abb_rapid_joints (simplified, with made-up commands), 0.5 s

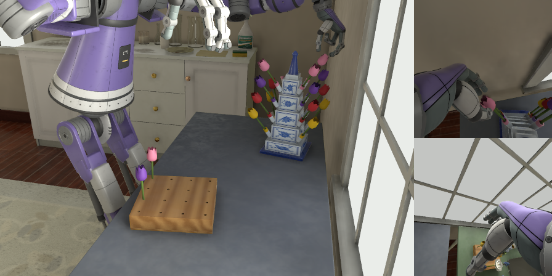R joints 105 64 -53 84 -115 92 -154, 538 -430 526, 0 0 -100, 97 -26 0, 96, tips 15 -12 123, 21 106 124, 4 106 125, -13 107 122. L joints 82 56 -40 64 64 -87 32, 558 451 358, -17 -32 -93, -84 -45 31, 36, tips 15 -21 124, 24 -72 125, 7 -73 125, -10 -40 66. Torso joints 495. Base. Camera 836 -944 622, -43 81 -40, 88 47 1
T_ROB_R: MoveAbsJ [104.8,63.8,-52.6,83.7,-114.9,92.4,-153.8], v10, fine, tool0;
T_ROB_R: g_MoveTo 96.0;
T_ROB_R: Set_thumb [14.9,-12.0,123.1];
T_ROB_R: Set_index [21.1,105.6,124.2];
T_ROB_R: Set_middle [3.9,106.3,125.3];
T_ROB_R: Set_ring [-12.5,106.7,121.6];
T_ROB_L: MoveAbsJ [82.4,56.3,-40.2,64.4,64.2,-87.1,31.6], v10, fine, tool0;
T_ROB_L: g_MoveTo 36.3;
T_ROB_L: Set_thumb [15.0,-21.4,124.1];
T_ROB_L: Set_index [23.8,-72.3,125.5];
T_ROB_L: Set_middle [6.6,-73.1,125.0];
T_ROB_L: Set_ring [-9.9,-40.3,66.0];
Set_torso [495.1];
Set_base [0.0,0.0,0.0];

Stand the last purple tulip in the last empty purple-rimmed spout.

T_ROB_R: MoveAbsJ [104.8,63.7,-52.6,83.6,-114.9,92.3,-153.8], v10, fine, tool0;
T_ROB_L: MoveAbsJ [78.0,57.1,-37.0,83.2,70.5,-88.8,30.2], v200, fine, tool0;
T_ROB_L: g_MoveTo 35.8;
T_ROB_L: Set_thumb [15.1,-20.6,124.1];
T_ROB_L: Set_index [23.7,-72.8,125.5];
T_ROB_L: Set_middle [6.6,-72.1,125.0];
T_ROB_L: Set_ring [-9.9,-40.3,65.6];
Set_base [0.0,-0.1,0.0];
